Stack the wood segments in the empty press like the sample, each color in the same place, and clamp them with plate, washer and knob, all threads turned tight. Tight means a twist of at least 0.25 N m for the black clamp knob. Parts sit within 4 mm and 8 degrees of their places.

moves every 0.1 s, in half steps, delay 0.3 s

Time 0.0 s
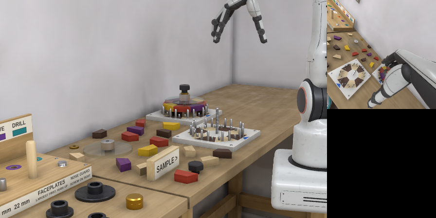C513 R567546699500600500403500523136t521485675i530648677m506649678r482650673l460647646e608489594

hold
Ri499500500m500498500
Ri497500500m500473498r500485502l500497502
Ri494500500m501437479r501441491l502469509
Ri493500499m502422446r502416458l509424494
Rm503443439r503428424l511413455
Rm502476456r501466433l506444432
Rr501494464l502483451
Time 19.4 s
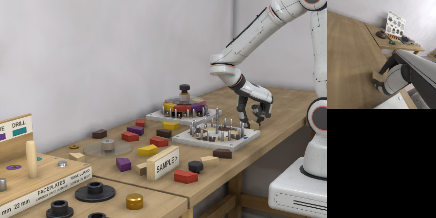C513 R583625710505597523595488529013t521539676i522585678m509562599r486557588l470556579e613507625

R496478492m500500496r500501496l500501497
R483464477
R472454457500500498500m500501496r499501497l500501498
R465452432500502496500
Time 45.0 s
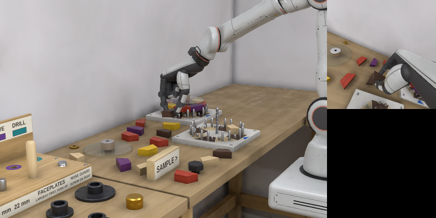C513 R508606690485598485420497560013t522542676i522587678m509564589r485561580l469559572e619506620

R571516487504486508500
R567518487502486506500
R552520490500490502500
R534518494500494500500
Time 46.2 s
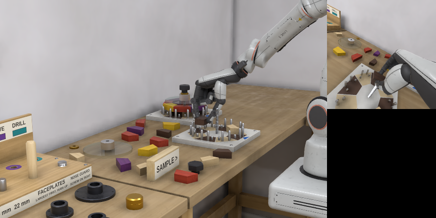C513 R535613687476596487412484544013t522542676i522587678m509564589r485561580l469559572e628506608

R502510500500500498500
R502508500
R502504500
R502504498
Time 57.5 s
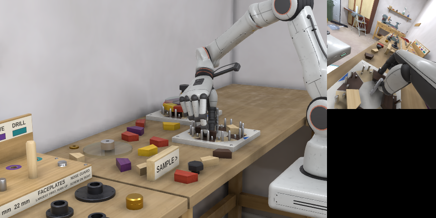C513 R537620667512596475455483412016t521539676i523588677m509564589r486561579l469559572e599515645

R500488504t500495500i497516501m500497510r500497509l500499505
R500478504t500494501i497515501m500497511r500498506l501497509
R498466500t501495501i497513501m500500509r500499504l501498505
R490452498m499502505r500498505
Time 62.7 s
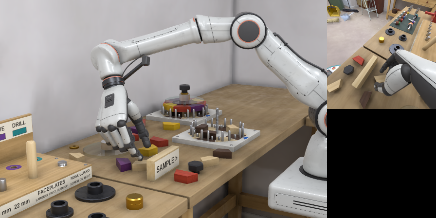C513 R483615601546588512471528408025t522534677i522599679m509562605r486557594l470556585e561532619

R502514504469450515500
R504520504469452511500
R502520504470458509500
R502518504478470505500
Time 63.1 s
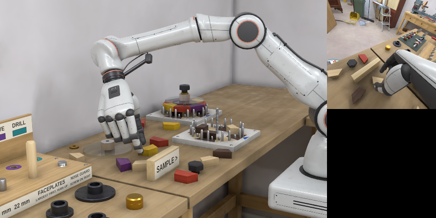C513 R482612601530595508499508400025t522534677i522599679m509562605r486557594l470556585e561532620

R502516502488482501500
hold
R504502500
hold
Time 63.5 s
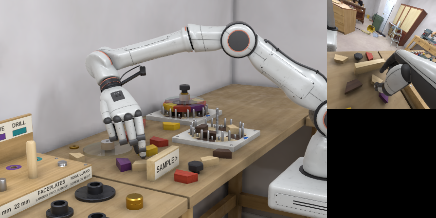C513 R482617601523597497526490404025t522534677i522599679m509562605r486557594l470556585e555539623

hold
R502514502t499504500i499496500
R502528502t499506500i499494500
R502532502t500506500i500493500
R502524502t500506500i500493500
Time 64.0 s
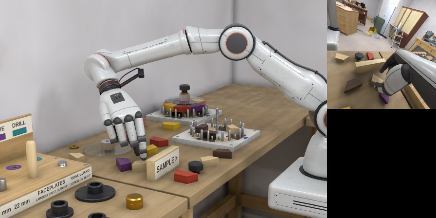C513 R482618601524597496528489405025t522534677i522599679m509562605r486557594l470556585e554541623

R504514502498500500500t500505500i500493500
Rt500505500i500496500
R502498500500500500500t500505498i501493498m500500499l500500499
Rt501510497i502488496m500499495r500500496l500500496
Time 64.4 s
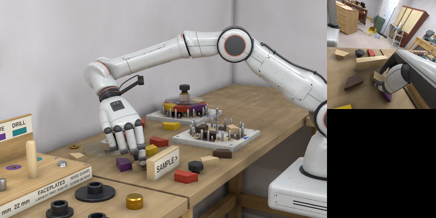C513 R482624601524597497528490405015t521541677i522592679m509562605r486557594l470556585e553542623

R502498500t502515495i503483494l501500496
Ri502485495m500500495r500500496l501501496
Rt501517496i502485496m500500495r500500496l501501496
Rr500500496
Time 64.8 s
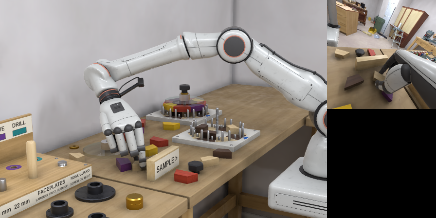C513 R482625601525597496528489405012t521542677i522589678m509562604r486557593l470556584e552543623

R504496502m500500496r500501496l500501497
R506488508t502516496m500500496r500501496l500501497
R513476515500504500500
R528464537500516500500m500500496r499501496l500501497
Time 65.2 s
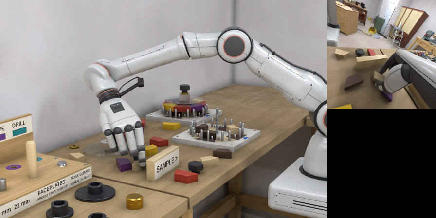C513 R482625601525597496528489405011t521542677i522588678m509562598r486557587l470557578e552543623

R543458562498530500500m500500496l500501497
R556456585498544500500
R565458595498554500500m499501497r500502498l500501498
R569460599498562500500
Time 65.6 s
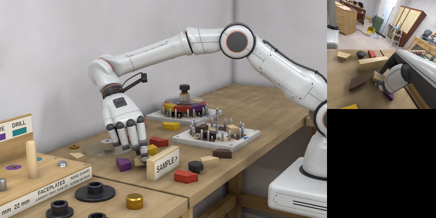C513 R485620605525597495523489403012t521542677i522588678m510562593r486558583l470558575e556538625

R571466599498566500500
R571472599498566500500t503516495m500501500r499502499
R571478599500568500500
R571484599500568500500
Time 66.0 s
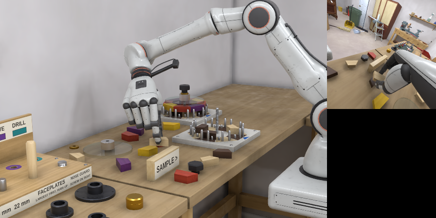C513 R497612625520597484483487402012t521542677i522588678m509563589r486559580l469560572e577522633

R573492599500566502500
R573504601502562502500
R573514599502558500500
R564520589502548500500
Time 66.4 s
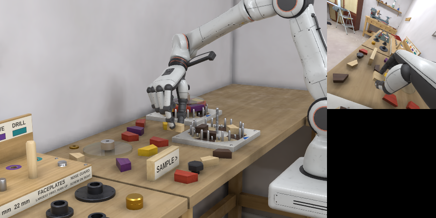C513 R511607646508596474437485424012t521542676i522588678m509564589r485561579l469560572e599511634

R553522574502536500500
R536522548504522498500
R519518527504510498500
R507510512
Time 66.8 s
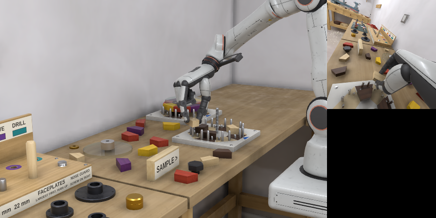C513 R525609668495596472410483459012t521542676i522588678m509564589r485561579l469560572e612508630

hold
hold
hold
hold
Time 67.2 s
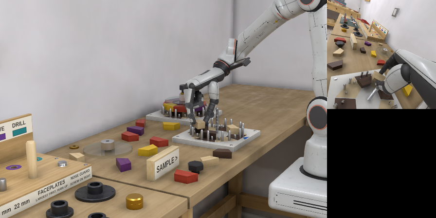C513 R530613675492596473406484470012t521542676i522588678m509564589r485561579l469560572e614507631

hold
hold
R500498498
hold
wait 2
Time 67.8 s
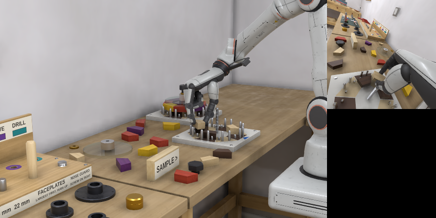C513 R530613675493596474406484469012t521542676i522588678m509564589r485561579l469560572e614507631

R502502500
R502506502
R502510502
R504510500500502500500
R506506500
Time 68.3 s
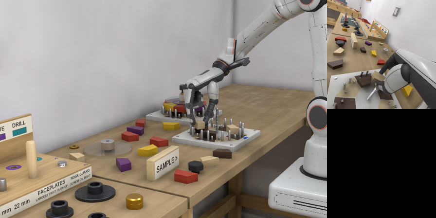C513 R530613675493596474406484469012t521542676i522588678m509564589r485561579l469560572e614507631

R508504502500500500500
R510504504
R510504504
R508504504
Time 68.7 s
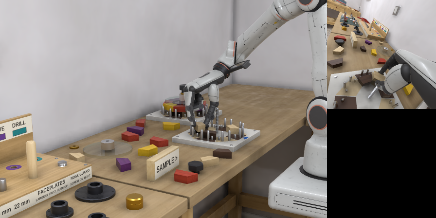C513 R531615675492596474406484470012t521542676i522588678m509564589r485561579l469560572e614508632

R504508502
R502510500
R500510498
R500510498
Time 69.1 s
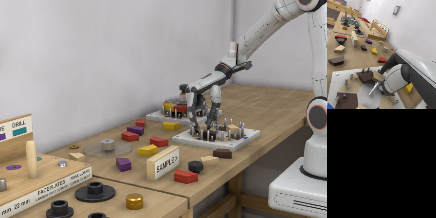C513 R532617676492596474406484470012t521542676i522588678m509564589r485561579l469560572e613508632

R498510498
R500508500
hold
hold
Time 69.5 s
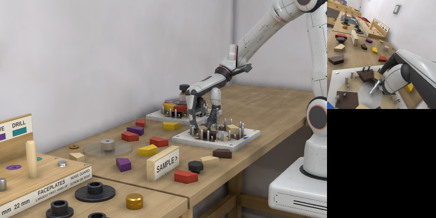C513 R532619676493596474406485469012t521542676i522588678m509564589r485561579l469560572e613508634

R498500500t502513497i502488496
R496500500t501505499i501495499
R492498500t500499500i500501500
R492496498
Rt500500499i499504500
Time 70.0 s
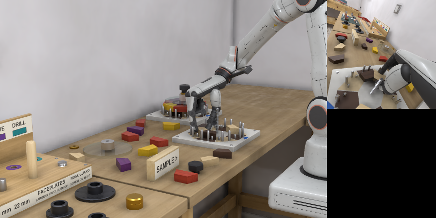C513 R532620676493596474406484469012t521542676i522588678m509564589r485561579l469560572e612508634

Rt500500499i499505500
R496498502t500499499i499507500
Rt500499500i498508501
Ri498509501
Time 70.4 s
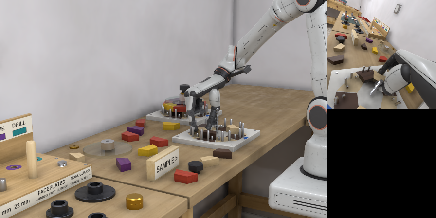C513 R531620676493596474406485469016t521538677i523587678m509564589r485561579l469560572e612508634

Ri497510502r501500500l499500500
Ri497511502
R498494502t500496500i497518501m500501504r501499502l500499502
R502488504t500497500i497519501m500498509r500497509l502496505
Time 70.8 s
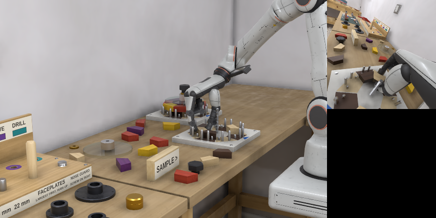C513 R531620676493596474406485469018t521536676i523588677m509564589r485561579l469560572e612508634

R502478504i497520501m500499506r499498507l502497508
R500468502i497517501m500498509l502496506
R486462495i498515501m500499507r500498505l501499507
R465464484i499504501m500499508r500499507l501500506
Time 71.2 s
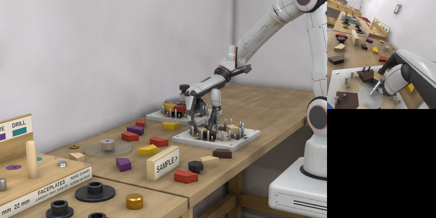C513 R532619676493596474406485469022t520535676i522593677m509564593r486559582l468558574e613508633

R442472469500498500500t501503500i502494500l500501504
R416480454500496500500t501509499i503486499m500500499r500501500l500501499
R397486443500492500500t500501500i501495499m500501501r500500501l501500500
R391490439500488500500i500498500
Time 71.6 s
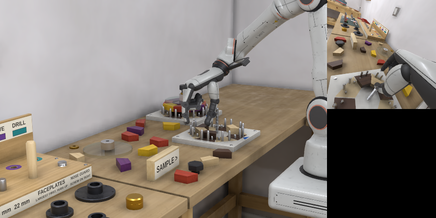C513 R529612674493596474406485469031t521534676i519610678m509561603r486557591l470555583e614507631

R389494439500486502500t500502500i500496500m499500500r500500501l501500500
R391496439500486502500t500498500i500499500m499500501r500500501l500500501
R389498439500484502500t500501500i500498500
R389500441502482502500t500496501m500500501
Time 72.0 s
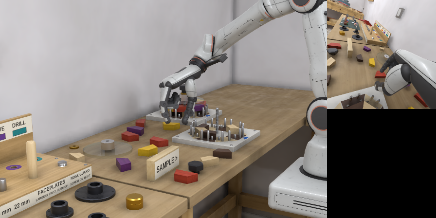C513 R508609663496596474408486463023t521537676i522601678m509562605r486557593l470556584e607509632

R389504439500482502500
R389506439500482502500
R391508441500482502500
R389510441500484502500
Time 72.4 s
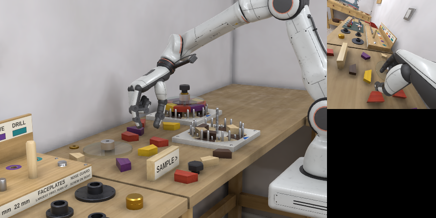C513 R484609650501597475413488451023t521537676i522600678m508562605r486557594l470555585e591514635

R393514441500486504500
R395516443500488504500
R403518448500492504500
R416520456500496504500
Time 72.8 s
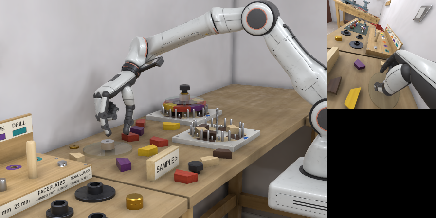C513 R460611636507597475421490439024t521535677i522599678m509561605r486557594l470555585e571527637

R436516467
R461514480
R482508491
R494502498
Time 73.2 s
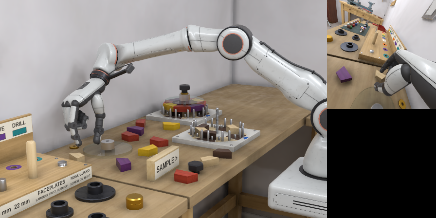C513 R439616624508597477426490434024t521535677i522599678m509561605r486557594l470555585e554545636

hold
hold
R502498502
R502506502t500507500i500495500
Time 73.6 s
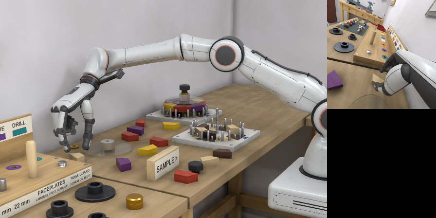C513 R433618621507597476426490434024t521535677i522599678m509561605r486557594l470555585e549551635

R502520504
R502528504i500495500
R502528502t500505500i500495500
R504518500t500505500i500495500
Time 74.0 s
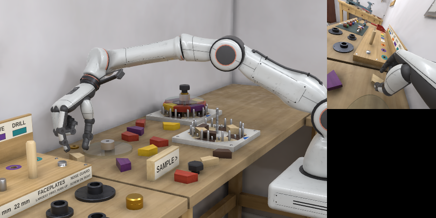C513 R433619621507597476426489434023t521536677i522599678m509561605r486557594l470555585e550550635

R504506500i500495500
R502498502t500502499i500497499
Rt500508497i500492497m500500498r500500497l500500497
Rt501513496i501487496m500500495r500500496l501500496
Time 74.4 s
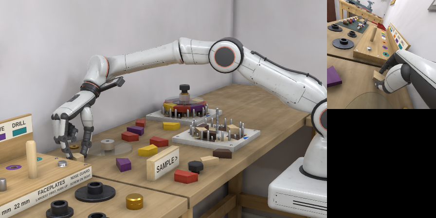C513 R433625621507597476426489434013t522543677i522593679m509561605r486557594l470555585e549552635

Rt501516496i501486496r500500496
Rm500500495r500500496l501501496
Rm500500496r500500496l501501496
Rm500500496r500500496
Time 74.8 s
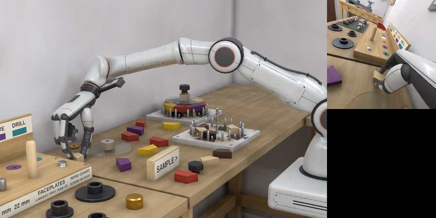C513 R433625621507597476426489434011t521544676i522591678m509562603r486557592l470556583e549552635

Rt502514496m500500496r500501496l500501497
Rm500500496r500501496l500501497
R504496502m500500496r500501496l500501497
Rm500500496r499501496l500501497
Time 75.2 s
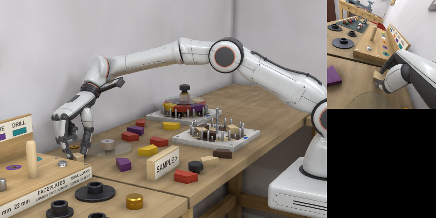C513 R433625621507597476426489434010t521545677i521591678m509562597r486557587l470557578e549552635

hold
Rm500501497r499502498l500501498
hold
R504496500
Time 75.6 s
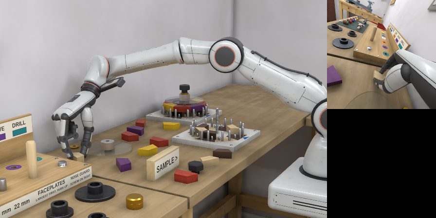C513 R433624621507597476426489434010t521545677i521591678m509562592r486558582l470558574e549551636

R508486504500502500500m500501499r500502499
R515472511500506500500
R531456527500516500500
R548446540498528498500
R560438551498540494500
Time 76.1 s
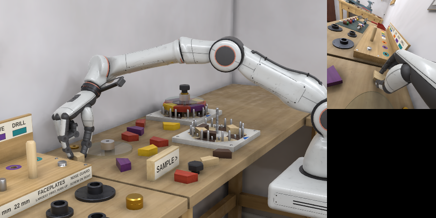C513 R433624622507597476425489434011t521545677i521591678m509563589r486560580l469559573e550550635

R569436561497550488500
R573434565499558486500
R577436568503564484500
R579440568505564484500
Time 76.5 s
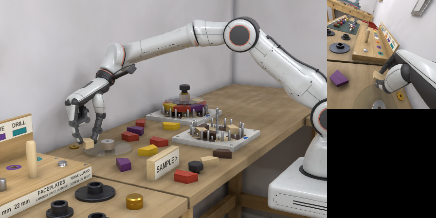C513 R442613630503596474413490451011t521545677i521591678m509564589r486561580l469559572e563534635

R575446563507562486500
R569454557510560490500
R567458555512558493500
R562464551512552497500
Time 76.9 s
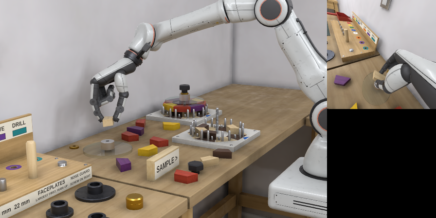C513 R458600645501596473400500497011t521545677i521591678m509564589r486561579l469559572e585516631

R562468549514550501500
R562476545514546503500
R560484545512544505500
R558496547510544506500
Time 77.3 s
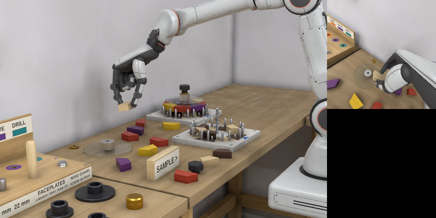C513 R472591657493597479408502540011t521545677i521591678m509564589r486561579l469559572e603508624

R556504547510542506500
R558510547510542506500
R562514549508542506500
R565520553508542506500
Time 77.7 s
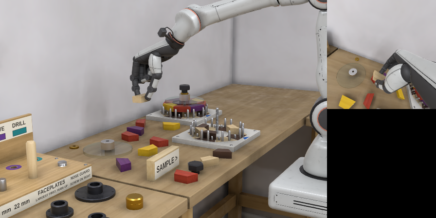C513 R484588668482598490427494568011t521545677i521591678m509564589r486561579l469559572e617506618

R565526555506540506500
R554524548506532502500
R536514532504520500500
R517506519502510498500
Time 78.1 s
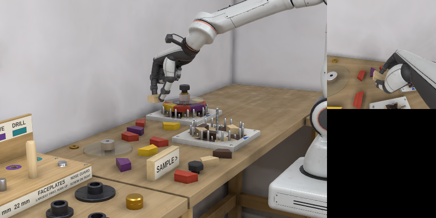C513 R497591679475597501452487587011t521545677i521591678m509564589r486561579l469559572e626505614

R506502508502504498500
R500500502
hold
hold
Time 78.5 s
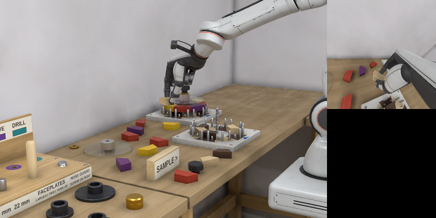C513 R505595687473596507467485593011t521545677i521591678m509564589r486561579l469559572e627505613

hold
hold
R500500500
hold
hold
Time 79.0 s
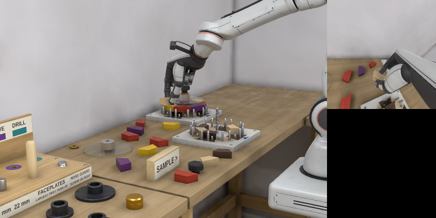C513 R505595687474596508468484593011t521545677i521591678m509564589r486561579l469559572e627505614

hold
B496496500
B486488500
R506498502 B474479500
B465471500
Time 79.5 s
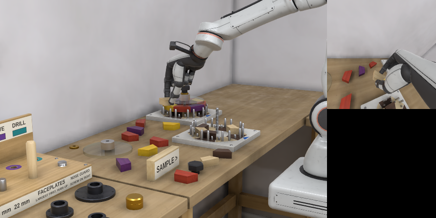C513 R505595687474596508468484593011t521545677i521591678m509564589r486561579l469559572e627505614

B459465500
B457463500
B460466499
B467472499
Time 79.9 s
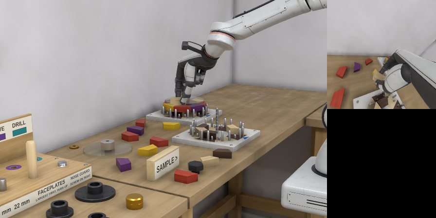C513 R518595689474596508468484593011t521545677i521591678m509564589r486561579l469559572e640505615

B475479500
B487489500
hold
Rt501514496i502486497
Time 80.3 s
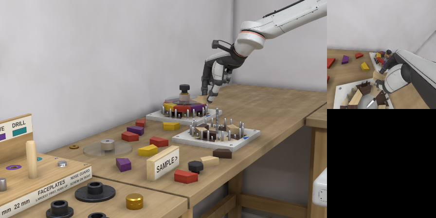C513 R541595693474596508468484593011t521545677i521591678m509564589r486561579l469559572e662505619

hold
hold
hold
hold
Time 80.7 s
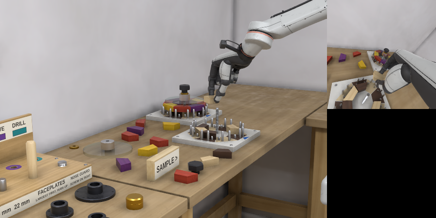C513 R545596693474596508468484593011t521545676i521591678m509564589r486561579l469559572e666505620

R500514498
R500532498
R500558496
R500570494
